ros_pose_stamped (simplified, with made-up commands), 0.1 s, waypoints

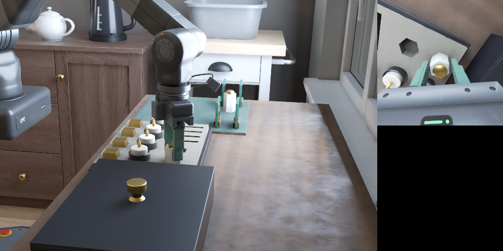R 623 -273 67, 0 0 -100, 50 -86 0, 44. Base. Camera 800 -1253 464, -14 94 -32, 99 15 1
pose: {position: {x: 0.6230, y: -0.2726, z: 0.0674}, orientation: {x: -0.965, y: -0.261, z: 0.000, w: 0.000}}
gripper: {position: 0.0435}
base: {forward: 0.0000, left: 0.0000, turn_left: 0.000}

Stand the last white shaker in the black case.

pose: {position: {x: 0.6234, y: -0.2669, z: 0.1016}, orientation: {x: -0.967, y: -0.257, z: -0.001, w: 0.001}}
gripper: {position: 0.0475}
base: {forward: -0.0001, left: 0.0003, turn_left: 0.000}
